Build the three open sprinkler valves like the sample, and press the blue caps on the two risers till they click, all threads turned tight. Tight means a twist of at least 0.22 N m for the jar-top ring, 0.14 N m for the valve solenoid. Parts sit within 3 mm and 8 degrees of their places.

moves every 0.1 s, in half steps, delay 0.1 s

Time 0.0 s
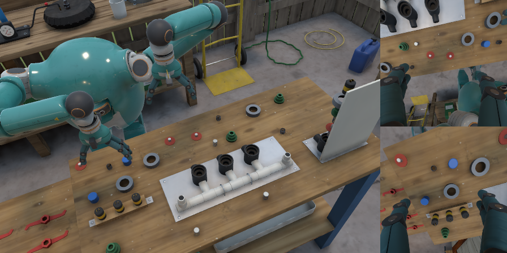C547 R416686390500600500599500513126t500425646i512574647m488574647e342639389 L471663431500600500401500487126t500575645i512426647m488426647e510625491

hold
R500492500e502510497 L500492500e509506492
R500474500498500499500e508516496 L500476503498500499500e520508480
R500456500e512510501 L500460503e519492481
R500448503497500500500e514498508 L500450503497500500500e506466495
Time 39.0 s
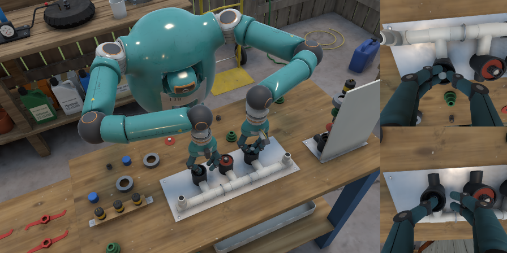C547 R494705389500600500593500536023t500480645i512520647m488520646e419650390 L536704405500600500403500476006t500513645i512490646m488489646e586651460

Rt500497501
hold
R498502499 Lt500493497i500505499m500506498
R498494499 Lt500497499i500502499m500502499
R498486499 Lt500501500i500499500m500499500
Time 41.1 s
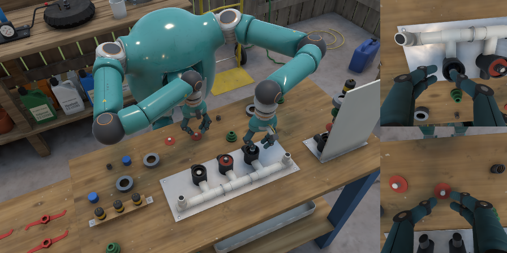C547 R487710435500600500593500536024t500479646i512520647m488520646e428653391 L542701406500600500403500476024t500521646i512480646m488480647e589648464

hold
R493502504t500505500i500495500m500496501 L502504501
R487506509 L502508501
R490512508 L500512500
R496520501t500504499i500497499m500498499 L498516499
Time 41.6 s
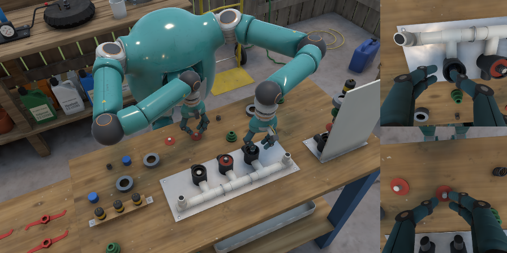C547 R486711437500600500593500536016t500483646i512516647m488517647e427654390 L542702406500600500403500476024t500521646i512480646m488480647e590649464

R500524500t500501500i500499500m500498500 L498518501
R502522501m500499500 L499520502
R502516501 L499518502t500501500
R501510498 Lt500502500
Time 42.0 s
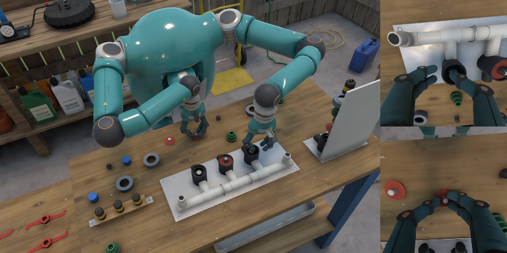C547 R486716437500600500593501536014t500484646i512515647m488515647e427657391 L542705406500600500403500476023t500520645i512480646m488480647e590650464

L500510500
R500502500
Lt500503501
hold
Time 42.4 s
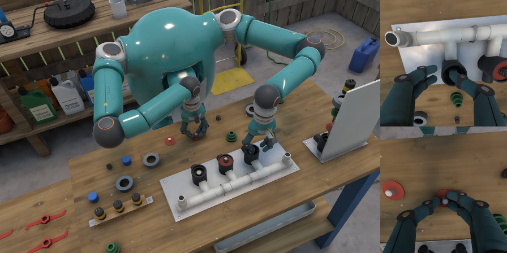C547 R486716437500600500593501536014t500484646i512515647m488515647e427657391 L542705406500600500403500476023t500520645i512480646m488480647e589650464

Rt500505500i500496500m500495500 L499504502
R500504500i500495500 L499496502t500503502
Rt500505500i500495500m500494500 L499488502
Rt500505500i500495500m500494500 L500478500t500501501
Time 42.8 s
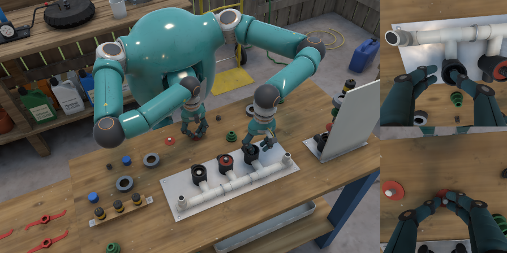C547 R486716437500600500593501536006t500488646i512511647m488511647e427657391 L542704406500600500403500476026t500523646i512480646m488480647e589650464

R500502500t500505500i500495500m500494500 L497472503t500499500
R500488500t500500499i500495500m500499500 L484474523t500498499
R499470498t500502499i500498499m500498499 L467478545
R499438487t500506497i500497498m500495497 L448486571
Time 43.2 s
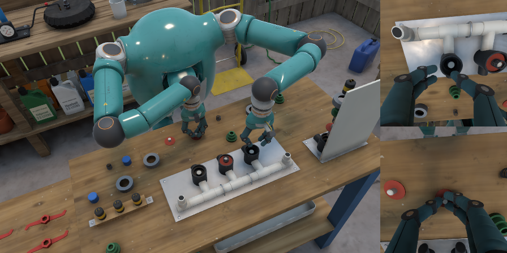C547 R486713436500600500593500536003t500489646i512508647m488509647e427655390 L538699411500600500403500476024t500522646i512480646m488480647e590647465

R500416475t500510496i500495497m500493497 L436500587
R502416453t500508497i500496498m500494498 L440518579
R504432431i500496498m500494498 L455532561
R504454406t500507497i500495498m500493497 L472536536
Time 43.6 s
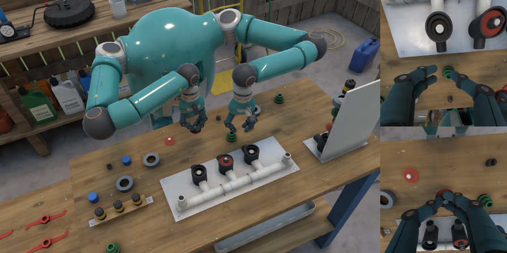C547 R486696427500600500593500536000t500491645i512507646m488508647e422644390 L526701428500600500403500476024t500521645i512480646m488480647e590649465

R505474386t500508497 L488534515
R507490380 L497522503500500500500
R507500380t500508496i500495498e475498500 L500510500
R505506394t500509496i500494498m500492497e485498500
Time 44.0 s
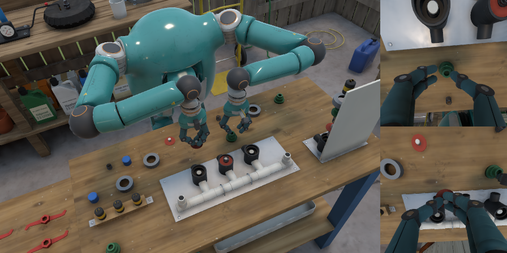C547 R487693401500600501593500536000t500491645i512507646m488508647e414643390 L524706430500600500403500476024t500521645i512480646m488480647e590652465

R504510412
R503512441 L500500500
R500516467
R500516485
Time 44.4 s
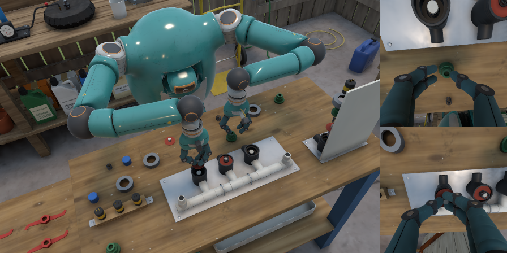C547 R488695387500600500593500536000t500492645i512506646m488508647e414644390 L524706430500600500403500476024t500521645i512480646m488480647e590652465

R501516496
R502510501
R502506501
R500504500
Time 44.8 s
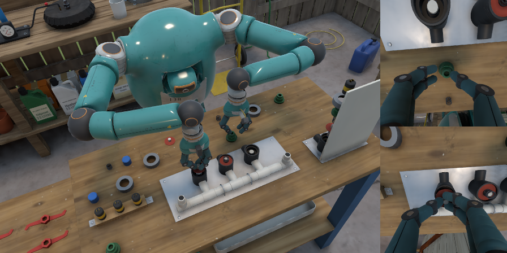C547 R488698387500600500593500536000t500492645i512506646m488508647e414646390 L524706430500600500403500476024t500521645i512480646m488480647e590652465

hold
hold
hold
R500508500501500498500 L490502508t500506500i500493500m500494500
R498516499 L480506513
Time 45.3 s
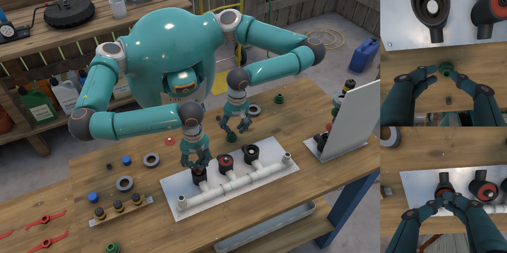C547 R488698387500600500593500536000t500492645i512506646m488508647e413646390 L524706430500600500403500476024t500521645i512480646m488480647e590652465

R498518501499500498500 L483518510t500506500i500494500m500494500
R500516500 L493530502
R500514500 L500534500t500501500
R500512500 L502530501e499510502
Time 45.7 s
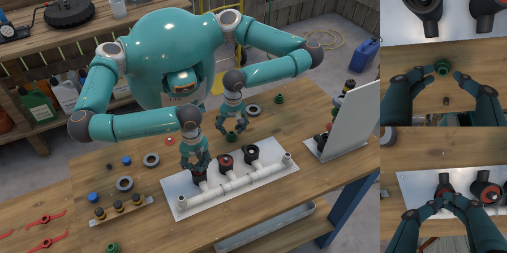C547 R488702387501600499593499536000t500492645i512506646m488508647e412648390 L521711432500600500403500476037t500528645i512474646m488474647e589655464

R500510500 L500522500
R500506500 L500514500
L500508500
hold
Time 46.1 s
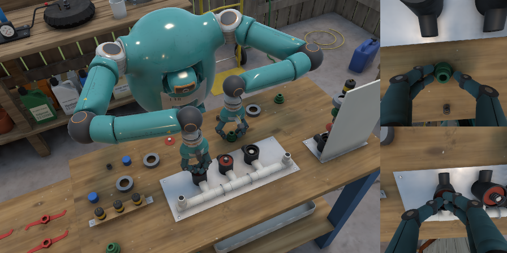C547 R488703387501600499593499536000t500492645i512506646m488508647e412649390 L521715432500600500403500476037t500528645i512473646m488474647e589657464

hold
hold
Rt500507497i500497498m500494497 L500502500t500495500i500505500m500506500
R500500500t500499499i500504500m500501499
Rt500490500i500511500m500509499 Lt500495500
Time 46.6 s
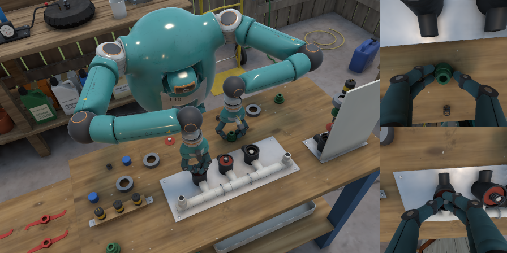C547 R488703387501600499593499536000t500491645i512507646m488509647e412649390 L521716432500600500403500476031t500524645i512476646m488477647e589657464

R500498500t500487501i500513501m500511500 L500498500t500495500i500505500m500506500
R500484500t500487501i500514501m500512500 L500484500t500500499i500505500m500506500
R498470499t500489501i500508501m500508501 L501464498t500501500i500500501m500503500
R485466502502498501500m500503500 L499430489t500496498i500502499m500503498
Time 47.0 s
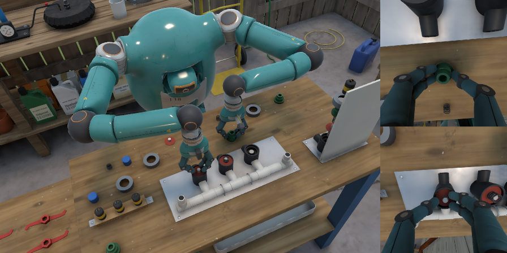C547 R488700387501600499593499536025t500479645i512520647m488520646e412647390 L521712431500600500403500476027t500524645i512480647m488480648e589655464

R467468506500494500500t500499500i500500499 L495406478t500490498i500503499m500505498
R435478512500488500500t500502500i500499500m500499500 L490408458i500504498
R402492518500482500500 L484426436t500494499i500503499m500505498
R380500522500476500500e381484529 L478452410t500494498i500504498m500507497
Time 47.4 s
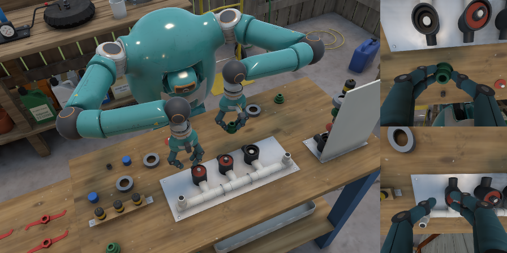C547 R474695389502600500590499544025t500478645i512520647m488520647e399645391 L519693422500600500403500476025t500521645i512480646m488479647e585645459

R374500525499472502500 L475476392
R372500524501470502500 L476498394500500500500t500493498m500508498
R372500524501470502500 L481508408500500500500t500492498i500505499m500509498
R373500527501470502500 L486514434t500491497m500510497
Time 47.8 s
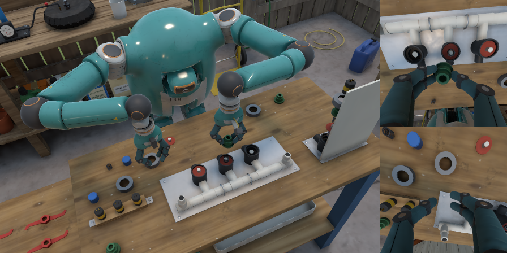C547 R446695395501600500578499563025t500479645i512520647m488520647e372640403 L515691401500600501403500476025t500521645i512480646m488479647e572644447

R371500526499468502500 L492518461i500506499
R376500523499468502500 L496518484t500491497
R382502523501470502500 L499516496
R402508518501470502500 L500512500
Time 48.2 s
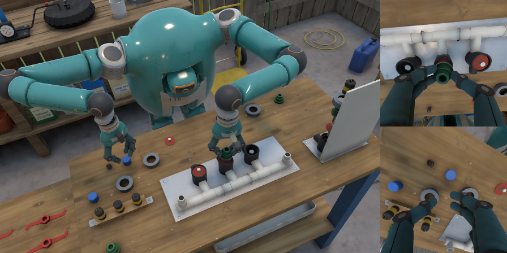C547 R419696400500600500561500579024t500479645i512520647m488520647e350628428 L513694395500600500403500476025t500521645i512480646m488479647e568646445

R422518513499470502500 L502508501
R448542509500472500500
R467560506500476500500
R483556502500484500500
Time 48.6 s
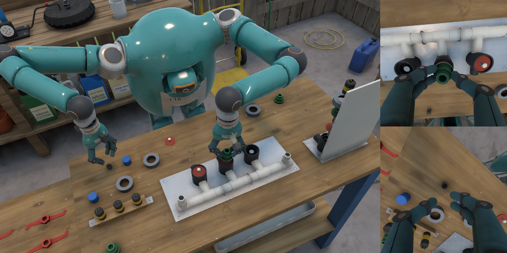C547 R407704403500600500544500590024t500479645i512520647m488520647e346621440 L514695395500600500403500476025t500521645i512480646m488479647e569646445

R494540500500492500500
R500522500499496502500
R500510500
hold
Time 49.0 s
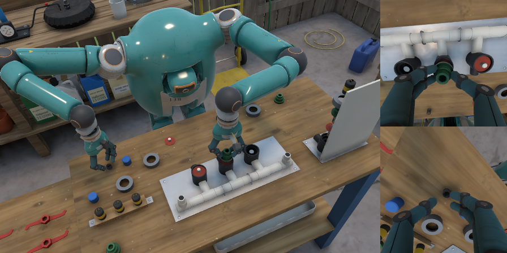C547 R406710403500600500540500592024t500479645i512520647m488520647e347623438 L514695395500600500403500476025t500521645i512480646m488479647e569646445

hold
hold
L498510501499500496500
L496520501500500492500
L496522501
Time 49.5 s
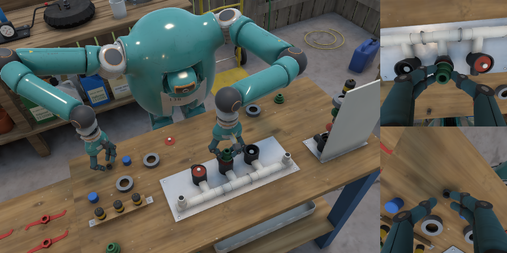C547 R406710403500600500540500592024t500479645i512520647m488520647e347623438 L513697395502600500403502476025t500521645i512480646m488479647e568647445

L498520499501500496500
L500518500
L500514500
L500510500
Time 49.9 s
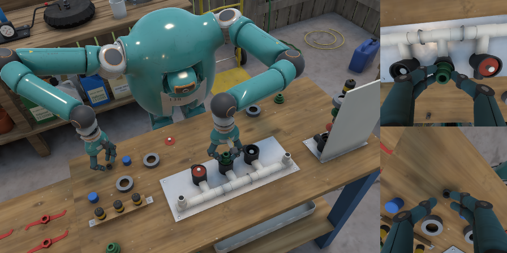C547 R406710403500600500540500592024t500479645i512520647m488520647e347623438 L513701395505600501403505476025t500521645i512480646m488479647e567648444

L500506500
L500504500
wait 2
Lt500495498i500503499m500506498
L500502500t500499500i500500501m500500501
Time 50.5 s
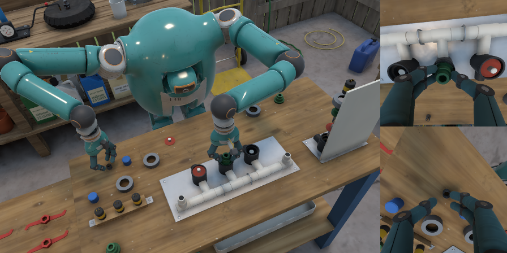C547 R406710403500600500540500592024t500479645i512520647m488520647e347623438 L513702396505600500403505476025t500521645i512480646m488479647e567649444

L500502500499500502500t500501500i500498500m500498500
L500500500t500503500i500497500m500497500
L500486500t500504500i500496500m500495500
L500470500t500506500i500493501m500494500
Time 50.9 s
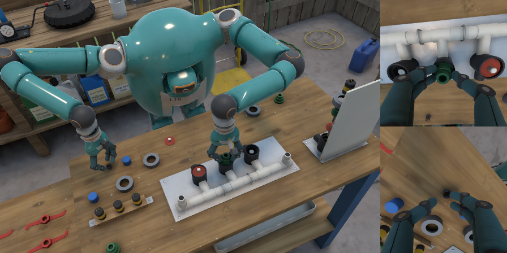C547 R406710403500600500540500592024t500479645i512520647m488520647e347623438 L513701396505600500403505476030t500524645i512478646m488476647e567648444

L500460500i500495500m500496499
L495462505t500503500
L475470518
L450478534
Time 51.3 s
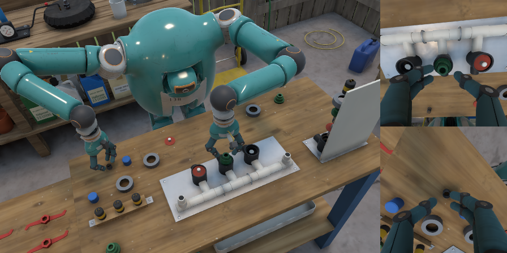C547 R406710403500600500540500592024t500479645i512520647m488520647e347623438 L511693397504600500403504476039t500529645i512473646m488473647e566644444

L426486553
L409492565501500502500
L399498571
L398500573501500504500
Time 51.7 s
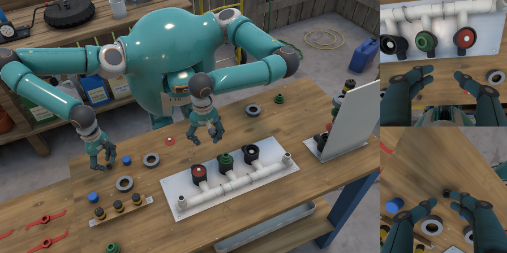C547 R406710403500600500540500592024t500479645i512520647m488520647e347623438 L492691410503600500403503476039t500529645i512473646m488472646e558643440

L401504571
L403512570501500504500
L411530562
L427546549
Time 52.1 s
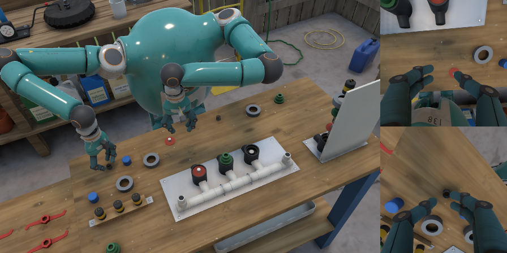C547 R406710403500600500540500592024t500479645i512520647m488520647e347623438 L471694425501600500403501476039t500529645i512473646m488472646e544644435

L450562534
L470568521
L485558510
L495538503
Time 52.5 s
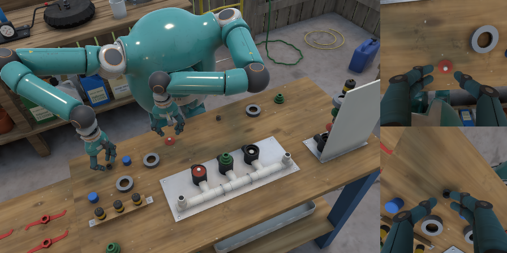C547 R406710403500600500540500592024t500479645i512520647m488520647e347623438 L463708430501600500403501476039t500529645i512473646m488472646e537652434

L500520500
L500508500
L500502500
hold
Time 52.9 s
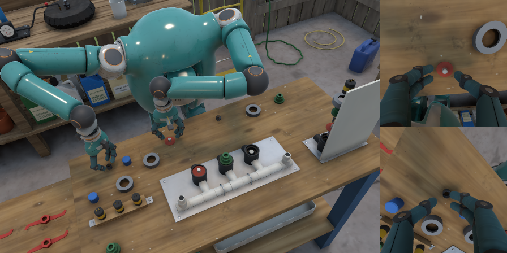C547 R406710403500600500540500592024t500479645i512520647m488520647e347623438 L463710430500600500403500476039t500529645i512473646m488472646e537653434

hold
L493502502t500496500i500504500m500504500
L486506507t500488500i500511500m500512500
L488512505t500488500i500511500
L496518501t500498500i500501500m500501500
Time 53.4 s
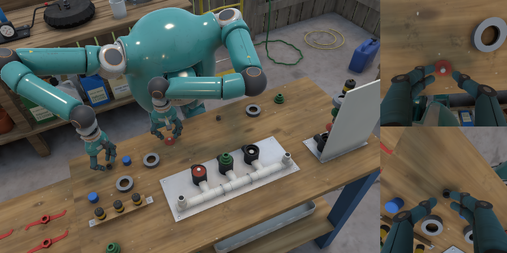C547 R406710403500600500540500592024t500479645i512520647m488520647e347623438 L461712431500600500403500476023t500520646i512480646m488480647e536654434

L499522502t500495498i500504499m500504499
L499522502t500499500i500501500m500501500
L500516500t500494498i500505499m500505499
L501512498t500492498i500506499m500506499
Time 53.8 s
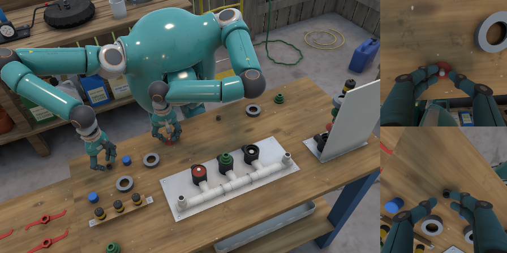C547 R406710403500600500540500592024t500479645i512520647m488520647e347623438 L461716431500600500403500476017t500517645i512483646m488483646e536657434

Lt500499501i500502501m500502501
Lt500500501i500500501m500501500
Lt500498499i500503499m500503499
Lt500502500i500499500m500499500
Ri500499500 Lt500498501i500503501m500503501
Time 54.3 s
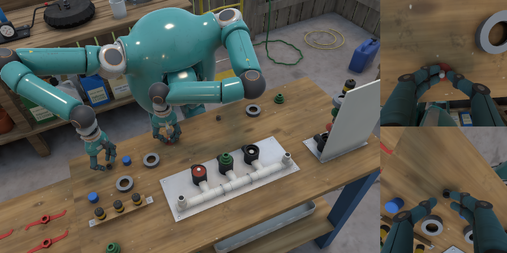C547 R406710403500600500540500592024t500479645i512520647m488520647e347623438 L461717431500600500403500476009t500513644i512487646m488487646e536657434

R500502506t500504499i500497499m500497499 L500502500i500503501
R499506512t500501500i500499500m500499500 Lt500497501m500504500
R497512510t500504499i500497499m500497499 Lt500495500i500505500m500505500
R499518504t500499500i500501500m500500501 L500500500t500495500i500505500m500505500
